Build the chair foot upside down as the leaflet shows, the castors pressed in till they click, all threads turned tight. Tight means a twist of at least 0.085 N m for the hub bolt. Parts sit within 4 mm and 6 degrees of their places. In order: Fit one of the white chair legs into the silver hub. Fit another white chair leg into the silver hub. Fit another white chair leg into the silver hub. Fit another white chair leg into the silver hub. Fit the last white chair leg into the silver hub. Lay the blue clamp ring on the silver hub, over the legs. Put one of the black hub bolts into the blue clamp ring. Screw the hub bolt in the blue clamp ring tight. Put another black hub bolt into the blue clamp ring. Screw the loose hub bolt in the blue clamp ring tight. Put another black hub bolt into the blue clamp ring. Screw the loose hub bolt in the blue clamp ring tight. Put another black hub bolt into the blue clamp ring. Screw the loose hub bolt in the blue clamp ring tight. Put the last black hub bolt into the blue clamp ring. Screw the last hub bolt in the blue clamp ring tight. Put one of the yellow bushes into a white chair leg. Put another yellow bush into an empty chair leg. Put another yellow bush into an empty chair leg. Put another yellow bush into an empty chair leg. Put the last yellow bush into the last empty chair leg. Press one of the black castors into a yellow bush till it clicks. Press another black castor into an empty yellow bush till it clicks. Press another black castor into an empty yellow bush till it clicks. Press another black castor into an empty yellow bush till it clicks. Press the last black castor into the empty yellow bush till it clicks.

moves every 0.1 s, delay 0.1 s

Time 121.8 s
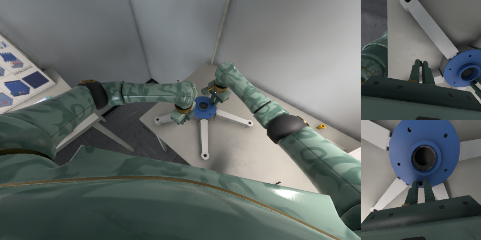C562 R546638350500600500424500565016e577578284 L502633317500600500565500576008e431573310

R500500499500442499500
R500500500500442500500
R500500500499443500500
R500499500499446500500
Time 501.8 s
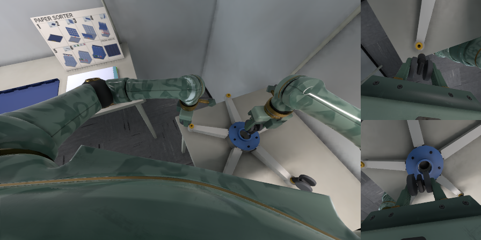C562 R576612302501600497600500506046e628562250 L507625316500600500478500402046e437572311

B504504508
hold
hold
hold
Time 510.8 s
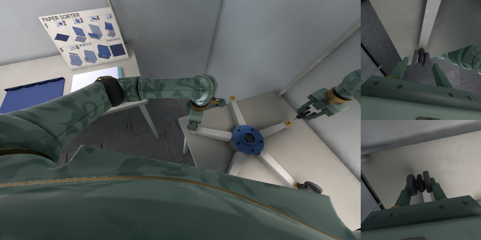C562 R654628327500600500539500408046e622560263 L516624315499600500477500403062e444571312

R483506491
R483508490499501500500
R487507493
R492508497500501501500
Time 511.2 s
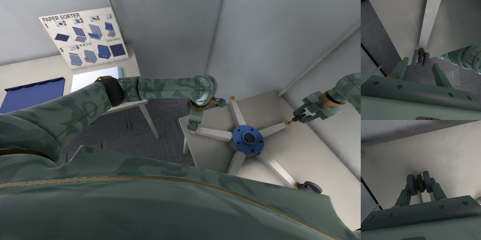C562 R648631324501600500537499407046e624562257 L516624315499600500477500403062e444571313

R497508498
R500505499
hold
hold
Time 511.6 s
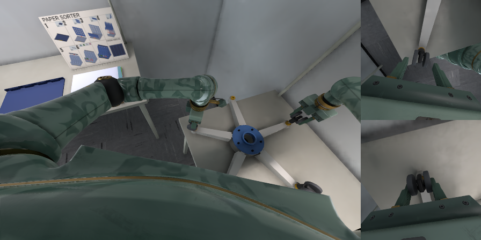C562 R647633324500600500537500407046e624563257 L516624315499600500477500403062e444571312

hold
R499506500
R499513500
R499513499
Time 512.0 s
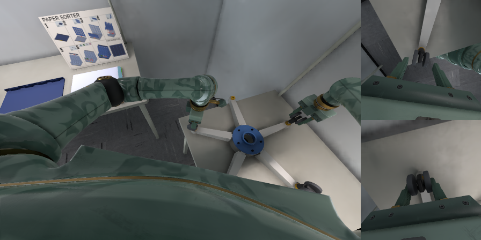C562 R647635324500600500537500407046e623563257 L516624315499600500477500403062e444571312

R500510499
R499510499
R499512499
R499513499
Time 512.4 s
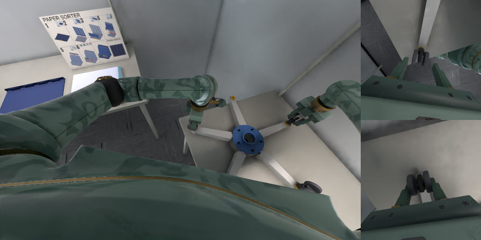C562 R648637324500600500537500407046e623565259 L516624315500600500477500403062e445571313

hold
R499508499
R499504499
R499500499
R499497499
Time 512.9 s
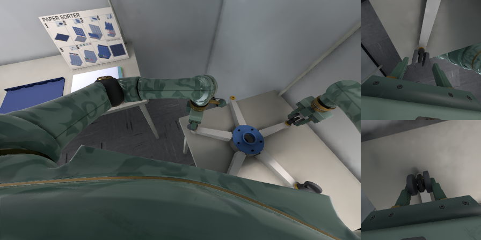C562 R647637324500600500537500407046e623565258 L516624315499600500477500403062e444571312

hold
hold
hold
R498497499499500500516
hold
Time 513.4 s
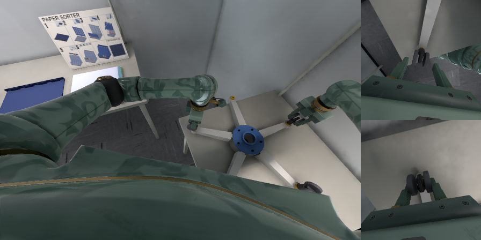C562 R647637324501600500537500407047e623564257 L516624315499600500477500403062e444571312

hold
hold
hold
hold
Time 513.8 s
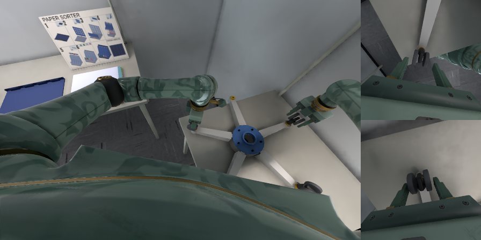C562 R647636324501600500537499407062e623564258 L516624315499600500477500403062e444571312

hold
R500487500
R500475499
R499467496
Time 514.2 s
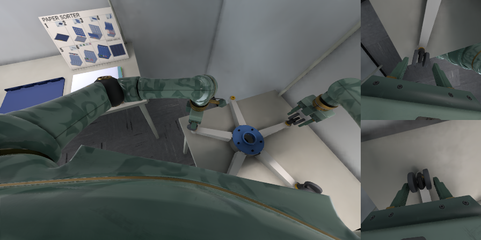C562 R647633324501600500537499407062e623564257 L516624315499600500477500403062e444571312

R496467492
R489475483500500501500
R482485471
R475495458
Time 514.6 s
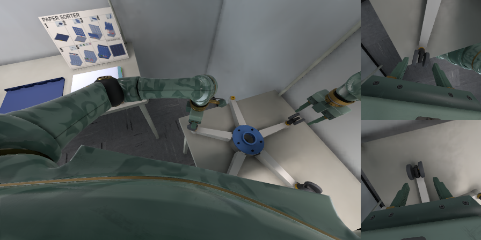C562 R643621317501600500537500407062e631557246 L516624315499600500477500403062e444571312

R471500451 L500499499
R469503448
R471505452
R477505462
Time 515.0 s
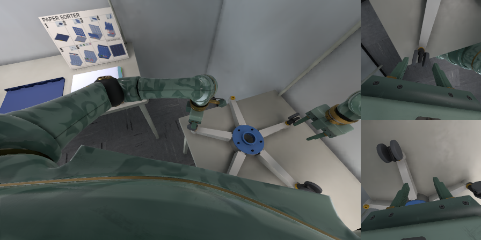C562 R632622297501600500537500407062e637548227 L516624315499600500477500403062e444571313

R484504474
R492502487
R497501495
hold
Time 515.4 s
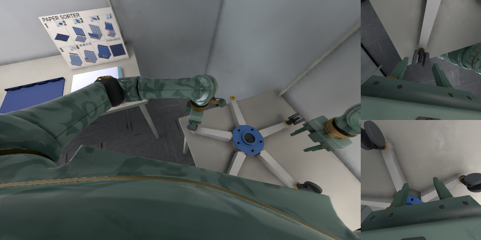C562 R628623290501600500537500407062e637544223 L516624315499600500477500403062e444571313

hold
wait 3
R501500500
hold
hold
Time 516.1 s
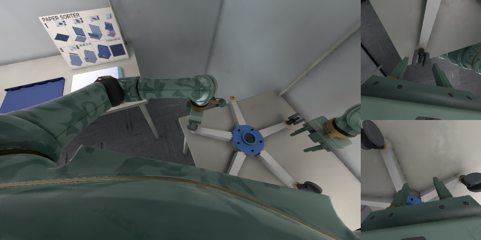C562 R628623290500600500537500407062e637544223 L516624315499600500477500403062e444571312

hold
B499499499
B496497494
B492494487
B487491480
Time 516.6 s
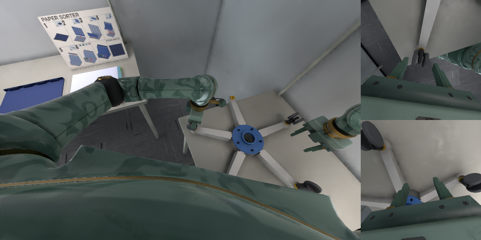C562 R628623290500600500537499407062e638545222 L516624315500600500477500403062e445571312

B483487473
B478484466
B474482460
R500499498 B471480455
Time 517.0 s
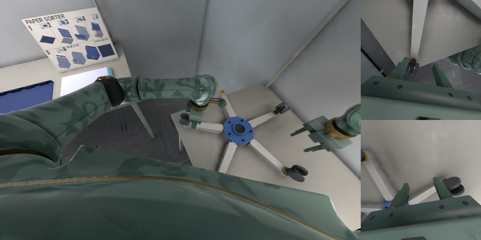C562 R628623290500600500537499407062e638545222 L516624315500600500477500403062e444571312

B468477450
B464475445
B462474442
B460472439
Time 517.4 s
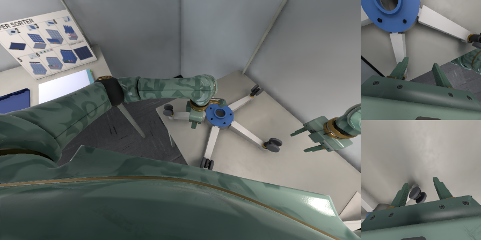C562 R628623290500600500537500407062e637544222 L516624315499600500477500403062e444571312

B459472437
B458471436
B458471435
B458471436
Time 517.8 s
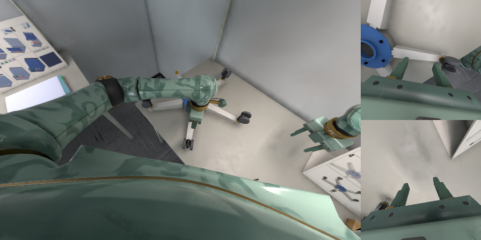C562 R628623290500600500537500407062e639544216 L516624315499600500477500403062e448571311

B459472438
B461473440
B463475443
B466476447
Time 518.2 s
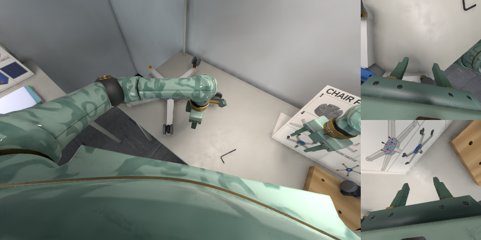C562 R628623290500600500537500407062e637544223 L516624315499600500477500403062e444571313

B469478452
B472480457
B476482462
B480485469
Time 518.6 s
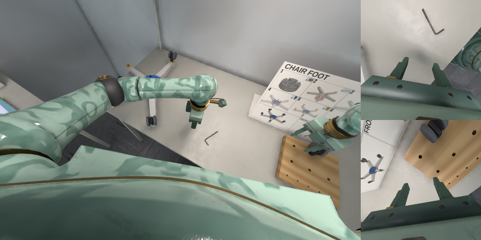C562 R628623290500600500537500407062e637544223 L516624315499600500477500403062e444571313

B484489476
B489492483
B494495489
hold
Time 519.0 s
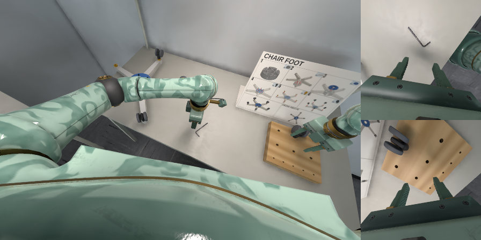C562 R628623290500600500537500407062e637544223 L516624315499600500477500403062e444571313

hold
hold
hold
hold
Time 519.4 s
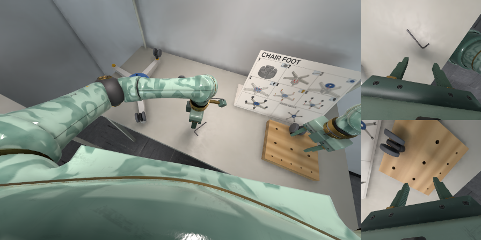C562 R628623290500600500537500407062e638544222 L516624315499600500477500403062e444571312

hold
hold
R506501508500492500500
R514502517499483500500
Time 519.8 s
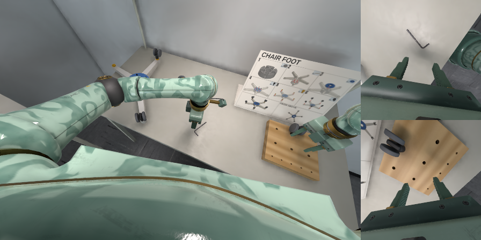C562 R628623290500600500538500408062e638544222 L516624315499600500477500403062e444571312

R523504527499473501500
R528505535499466501500
R530506537500464501500
R528505534500466501500
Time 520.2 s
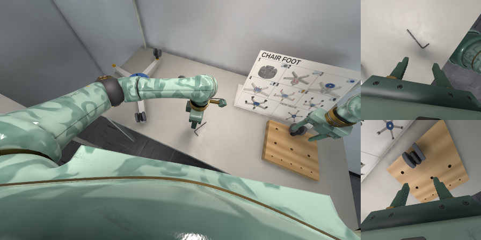C562 R638625302499600498572499431062e635553231 L516624315499600500477500403062e444571312

R522503526500473501500
R515502518500482500500
R508501509500491499500
hold
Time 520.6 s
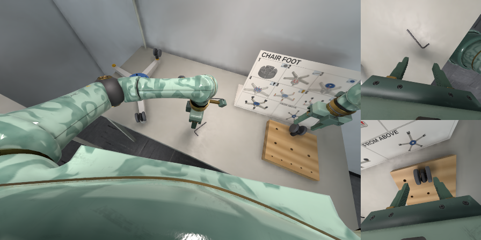C562 R646627312498600497591501459062e630560244 L516624315499600500477500403062e444571312

hold
hold
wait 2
R500499499
hold
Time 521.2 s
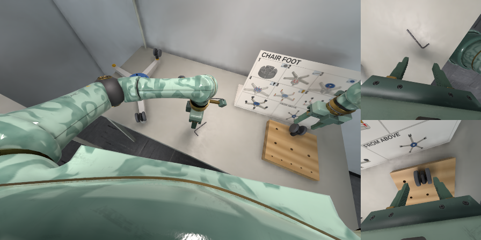C562 R646626312499600497592500460062e630560245 L516624315499600500477500403062e444571312

hold
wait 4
R501507494
R501516490501500499500
R501521492
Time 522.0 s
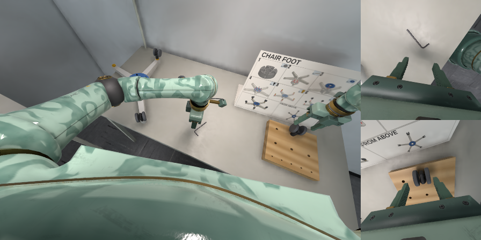C562 R647630310499600497591500460062e630561243 L516624315499600500477500403062e444571312

R500522496
R500521499
R500518500
R500511500
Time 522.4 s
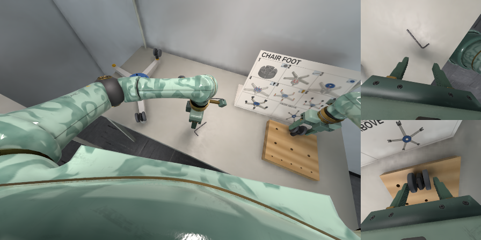C562 R647639310499600497592500460062e628564244 L516624315499600500477500403062e444571312

hold
hold
R499499500500500500460
R499499500500500500460
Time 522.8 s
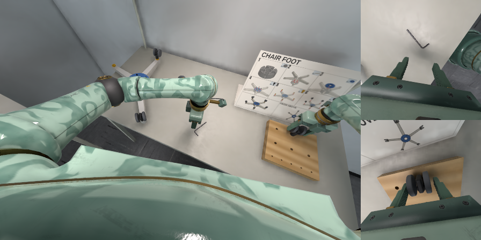C562 R647640310499600497592500460062e628565244 L516624315499600500477500403062e444571312

R500499500500500500460
R500499499500500500490
R500499499500500500490
R500499500500500500490
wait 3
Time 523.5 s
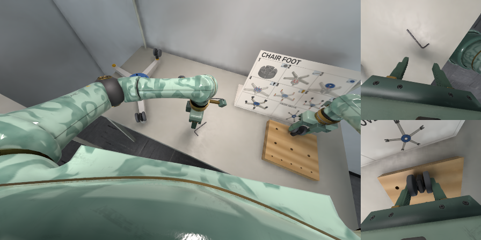C562 R647640310499600497591500460046e628565244 L516624315499600500477500403062e444571312

hold
R500489499
R500477499
R500466499
R500460499
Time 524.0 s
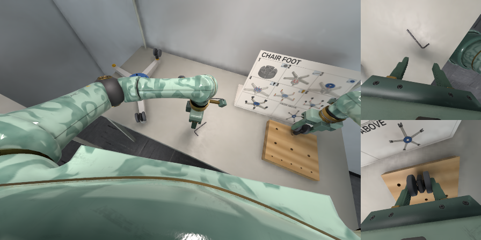C562 R647634309499600498592500460046e629563243 L516624315499600500477500403062e444571312

R500458500500500500500
R500459500
R500467500
R500476500
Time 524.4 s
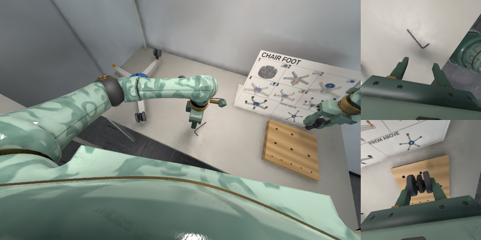C562 R647616310500600498591499460046e633554240 L516624315499600500477500403062e444571312

R500487500
hold
hold
hold
B500502503
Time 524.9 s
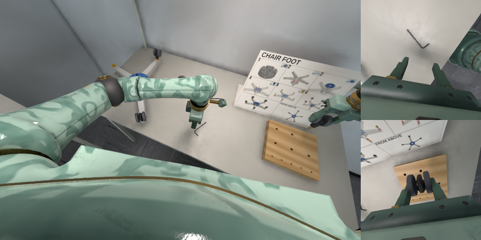C562 R647613310500600498592499460046e634553240 L516624315499600500477500403062e444571312

B502510513
B504522527
B506533542
B507543555
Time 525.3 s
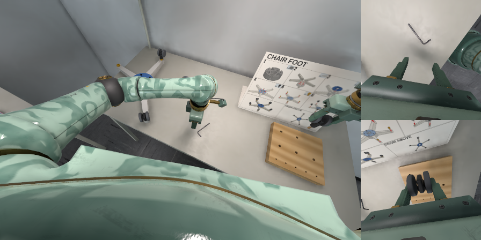C562 R647613310499600498592500460046e632553241 L516624315499600500477500403062e443571313

B508550564
B509555570
B509558574
B509560576
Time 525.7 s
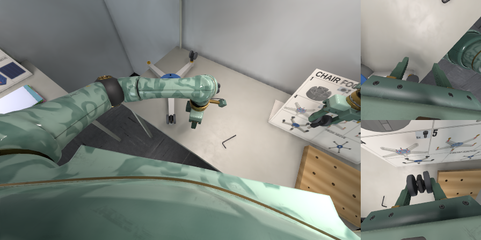C562 R647613310499600498592500460046e630553245 L516624315499600500477500403062e438571312

B509558573
B509553567
B508546558
B506536546
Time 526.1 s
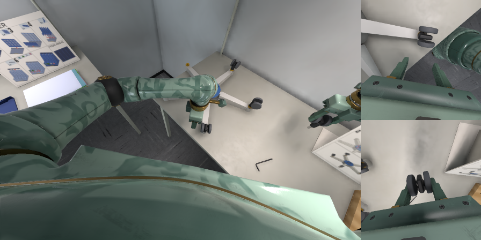C562 R647612309500600497592499460046e632553243 L516624315500600500477500403062e441571312

B504525532
B503514517
B502505506
B503501504
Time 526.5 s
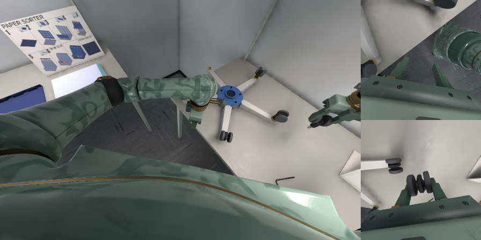C562 R647612310500600497592499460046e635553240 L516624315500600500477500403062e445571312

B506500507
B509501512
B512503516
B515504520
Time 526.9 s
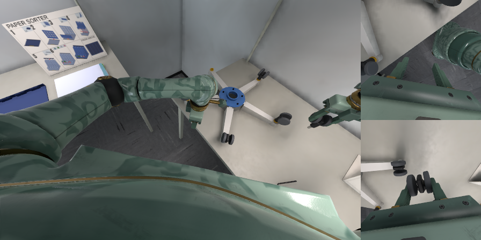C562 R647613310499600498592500460046e633553242 L516624315499600500477500403062e444571313

B518504523
B520504526
B523505530
B525506532
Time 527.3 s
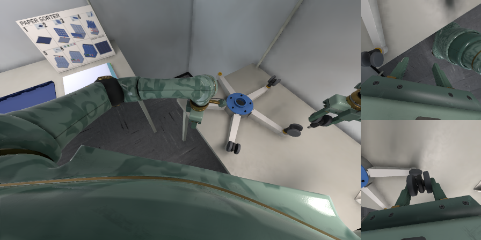C562 R647613310499600498592500460046e633553243 L516624315499600500477500403062e443571313

B526506534
B527507537
B529508538
B529508539
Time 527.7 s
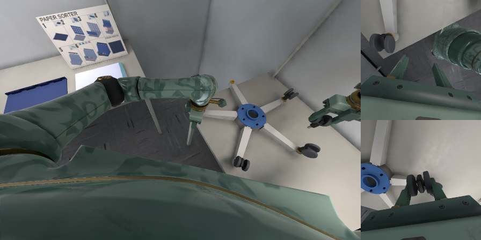C562 R647613310499600498592500460046e633553244 L516624315499600500477500403062e443571314

R499499500 B530507539
B530507540
B530508539
B529508539
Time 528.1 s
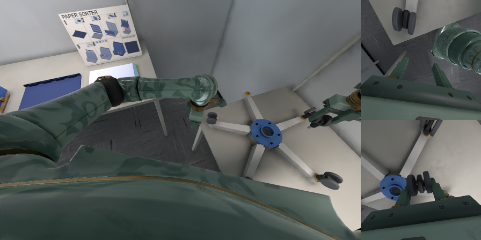C562 R647613310500600498592500460046e634553240 L516624315499600500477500403062e444571312

B528507537
B527506536
B526506534
B523506531
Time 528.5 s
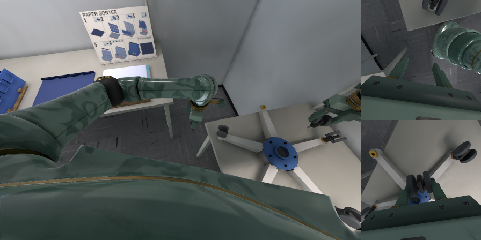C562 R647613310500600498592499460046e633553243 L516624315499600500477500403062e443571313

B521506528
B519505525
B516504521
B514503518
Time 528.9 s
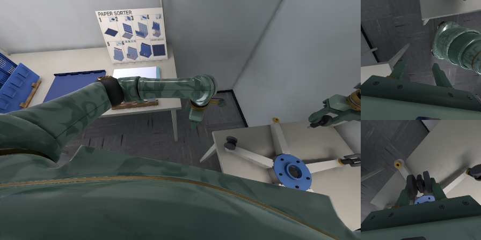C562 R647612310500600498592499460046e634553241 L516624315500600500477500403062e444571313

B511502514
B508501510
B504501506
hold
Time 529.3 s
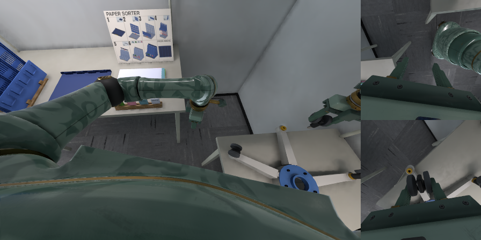C562 R647613309500600498592499460046e634553240 L516624315500600500477500403062e444571312

hold
hold
hold
R495508508500496500500
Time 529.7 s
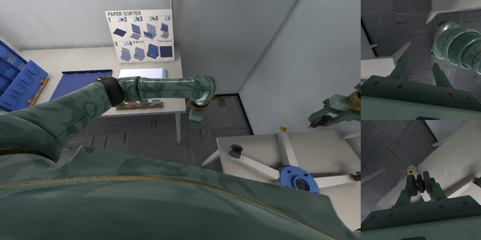C562 R647613310500600498592500460046e634553240 L516624315499600500477500403062e444571313

R490516517501492500500
R485525525502488500500
R483529529502486499500
R484526526502487499500
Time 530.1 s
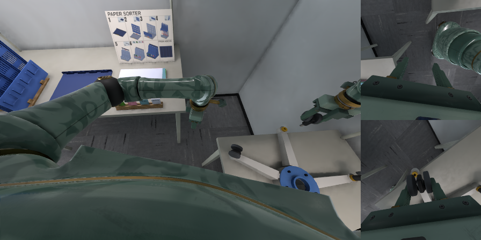C562 R642621317499600499596501472046e629560249 L516624315499600500477500403062e444571312

R489517518502491499500
R494508509
hold
R500499500500500500500
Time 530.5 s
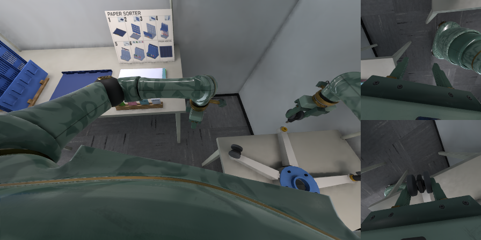C562 R638627324500600500598500482046e626563253 L516624315499600500477500403062e444571312

hold
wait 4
R499499500
hold
hold
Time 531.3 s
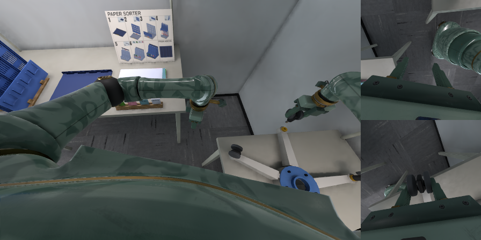C562 R638627324500600500598500482046e625563253 L516624315499600500477500403062e444571312

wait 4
R498503489
R497507480
R497508479
R498507485
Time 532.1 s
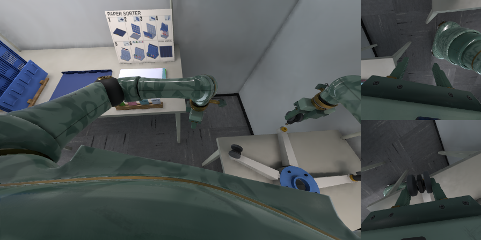C562 R638629319501600500598500482046e628563247 L516624315499600500477500403062e444571312

R499508492
R499509497
hold
hold
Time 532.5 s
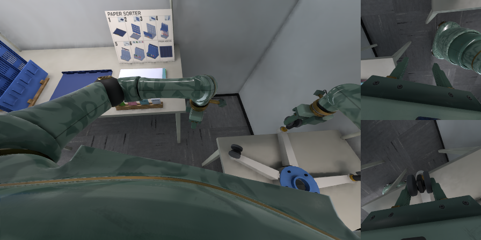C562 R637632316500600500598500482046e628564245 L516624315499600500477500403062e444571312

hold
R500507500
R500513500
R500514499
